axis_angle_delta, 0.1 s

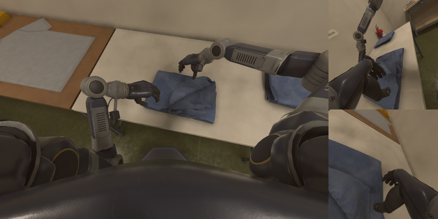R 557 -129 907, -2 -2 -100, 63 77 -3, 68, tips 15 5 125, 21 88 126, 5 88 125, -12 89 121, -28 90 109. L 352 60 963, 8 -25 -97, -31 91 -26, 36, tips 15 -21 124, 21 -73 126, 4 -72 125, -13 -73 122, -28 -75 109. Base. Head 0 66. Camera 93 -1 1460, 40 0 -91, 0 -100 0

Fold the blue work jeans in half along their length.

right position: -0.1 0.2 -0.1; rotation: 0.02 -0.19 0.98 2.2; gripper: 6.0; thumb: 0.0 0.4 0.0; index: 0.0 -0.4 0.0; middle: -0.1 -0.5 0.1; ring: 0.0 -0.5 0.0; little: 0.0 -0.4 0.0
left position: 0.0 0.0 0.0; gripper: 3.6; thumb: 0.0 0.0 0.0; middle: 0.0 0.0 0.0; ring: 0.0 0.0 0.0
base: 0.0 0.0 0.0
